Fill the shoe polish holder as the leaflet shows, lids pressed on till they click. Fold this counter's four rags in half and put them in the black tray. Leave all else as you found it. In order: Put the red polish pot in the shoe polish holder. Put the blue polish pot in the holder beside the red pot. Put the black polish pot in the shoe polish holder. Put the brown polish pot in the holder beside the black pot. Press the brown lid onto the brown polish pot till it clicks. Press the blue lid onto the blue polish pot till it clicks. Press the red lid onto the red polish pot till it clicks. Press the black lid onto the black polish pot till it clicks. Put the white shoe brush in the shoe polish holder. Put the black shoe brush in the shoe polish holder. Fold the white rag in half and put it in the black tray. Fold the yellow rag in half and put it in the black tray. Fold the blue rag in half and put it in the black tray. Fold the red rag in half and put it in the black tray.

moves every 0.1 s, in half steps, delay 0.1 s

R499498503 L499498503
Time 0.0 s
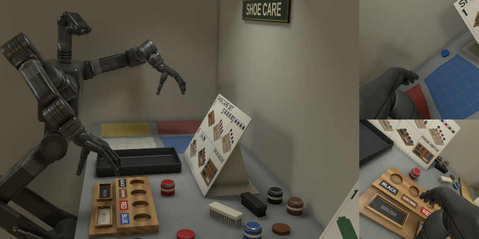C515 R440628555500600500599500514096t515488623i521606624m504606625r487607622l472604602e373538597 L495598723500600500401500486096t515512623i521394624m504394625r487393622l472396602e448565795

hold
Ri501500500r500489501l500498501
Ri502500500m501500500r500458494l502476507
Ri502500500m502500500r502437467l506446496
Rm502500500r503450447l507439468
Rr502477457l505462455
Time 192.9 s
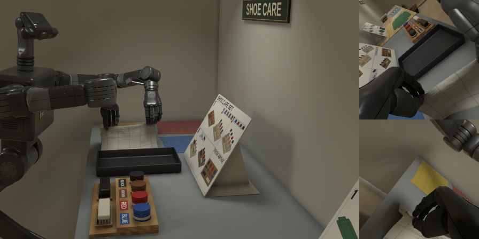C515 R424630692500600503486497599001t515539624i521554625m505555625r488550622l473551609e438572590 L471626698500600499490501599000t516452620i520440625m504444624r488446622l472445609e412595769

R498456496i500499500r500499500l500499500 L498462496e504478500
R498460496r500498500 L498466496e507482496
R498468496 L498474496e505486497
R498478496i500499500m499499501 L498482496
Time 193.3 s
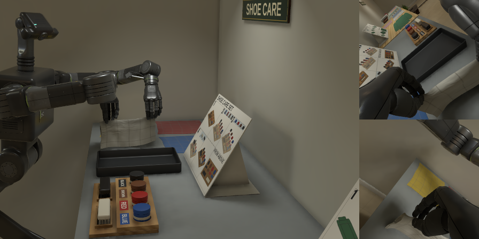C515 R424622692500600503486497599000t514539625i521554626m505555625r488549622l473551609e437569589 L471619698500600499490501599000t516452620i520440625m504444624r488446622l472445609e413592769

L499490498
Rt501502499
Ri500498499r500499500l500499500
Rm500499499
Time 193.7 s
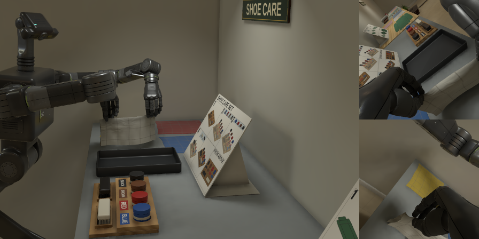C515 R424620691500600503486497599000t515539625i521554626m504554626r488548622l473550609e437568589 L471618698500600499490501599000t516452620i520440625m504444624r488446622l472445609e414591769

hold
hold
hold
hold
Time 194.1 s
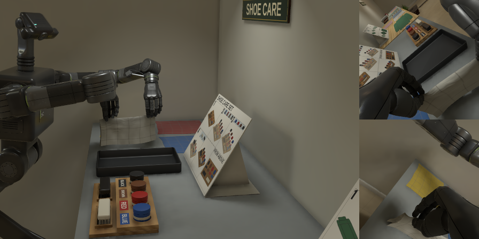C515 R424620691500600503486497599000t515539624i521553625m504553625r488548622l473549609e437568589 L471618698500600499490501599000t516452620i520440625m504444624r488446622l472445609e414591769

hold
hold
hold
hold
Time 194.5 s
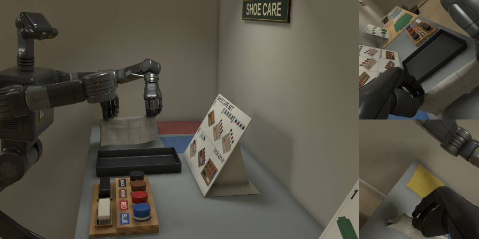C515 R424620691500600503486497599000t515539624i521553625m504553625r488548622l473549609e437568589 L471618698500600499490501599000t516452620i520440625m504444624r488446622l472445609e414591769

hold
hold
hold
hold
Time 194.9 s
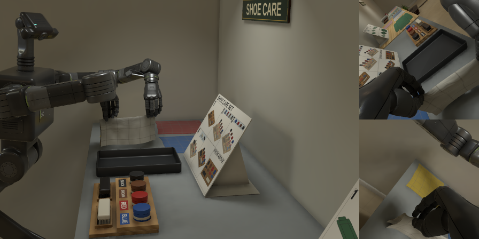C515 R424620691500600503486497599000t515539624i521553625m504553625r488548622l473549609e437568589 L471618698500600499490501599000t516452620i520440625m504444624r488446622l472445609e414591769

hold
hold
hold
hold
hold
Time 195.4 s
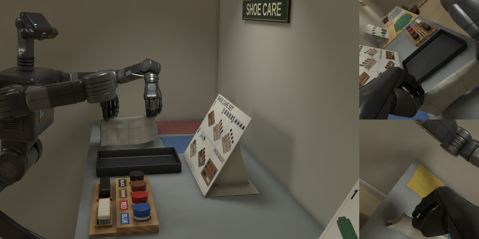C515 R424620691500600503486497599000t515539624i521553625m504553625r488548622l473549609e437568589 L471618698500600499490501599000t516452620i520440625m504444624r488446622l472445609e414591769

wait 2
R500498491 L500498491
R502498483 L502498483
R507498469 L509498469500498500500
R512496458 L512496458
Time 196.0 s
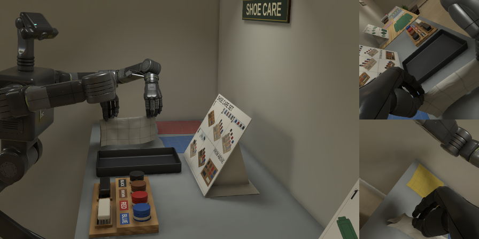C515 R425620690500600503486497599000t515539624i521553625m504553625r488548622l473549609e437568587 L471618697500600499490501599000t516452620i520440625m504444624r488446622l472445609e415591768

R515496450e492508454 L515496450502498499500
R515498447500498500500e490508451 L514496448502498499500
R514498448e489506452 L515496447500496500500
R514498448e487506448 L515496447
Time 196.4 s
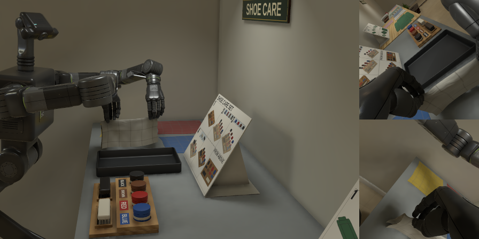C515 R428620682500600503486497599000t515539624i521553625m504553625r488548622l473549609e435569579 L474618688500600500488500599000t516452620i520440625m504444624r488446622l472445609e420590762

R515496447 L515496447499496498500
R515498447 L514496448
R514498448 L515496447
R514498448500498500500 L515498447500498500500
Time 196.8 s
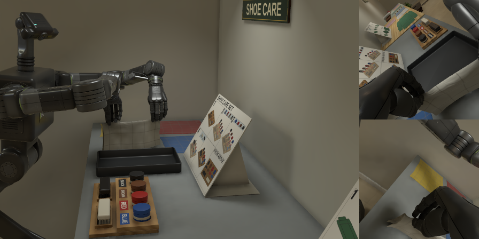C515 R431620672500600503485497599000t515539624i521553625m504553625r488548622l473549609e432571569 L477617678500600499486501599000t516452620i520440625m504444624r488446622l472445609e425590756

R514498448 L514500448
R514500448 L511502447500498500500
R512504449 L511504447
R509506448 L511506447e518492461
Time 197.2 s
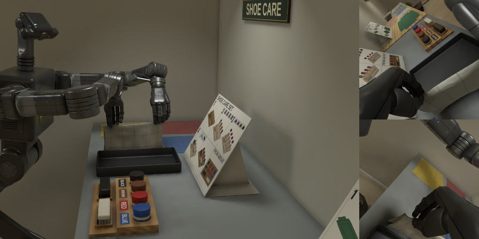C515 R434620662500600504484496599000t515539624i521553625m504553625r488548622l473549609e429574560 L480618668500600499485501599000t516452620i520440625m504444624r488446622l472445609e429590748

R509508448 L509506448e517494460
R509506448 L509506448
R510508450 L507510449
R508512451e474512462 L508516451
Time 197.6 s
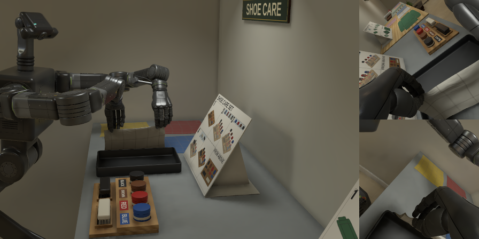C515 R436622652500600504484496599000t515539624i521553625m504553625r488548622l473549609e424577552 L483619658500600499485501599000t516452620i520440625m504444624r488446622l472445609e433589739

R507518453e475508468 L506520454
R506522454 L505526457
R505524457 L505526457
R505528457 L504530460
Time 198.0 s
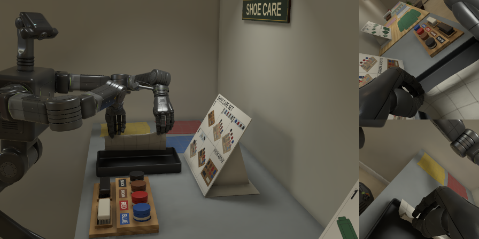C515 R438625642500600504484496599000t515539624i521553625m504553625r488548622l473549609e418579545 L484623648500600499485501599000t516452620i520440625m504444624r488446622l472445609e435590732

R506530459 L504532460
R505532461 L504536464
R503536467 L502538470
R501540472 L501542477
